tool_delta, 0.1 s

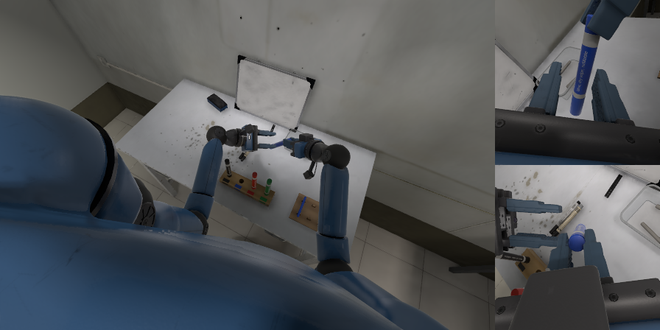R 158 623 446, -41 61 67, 91 20 37, 19. L 98 651 476, 93 33 16, 0 44 -90, 39. Base. Camera 1603, 0 87 49, 100 0 0

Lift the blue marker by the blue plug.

R501510496500503502481 L509508511500500500500 B500500500
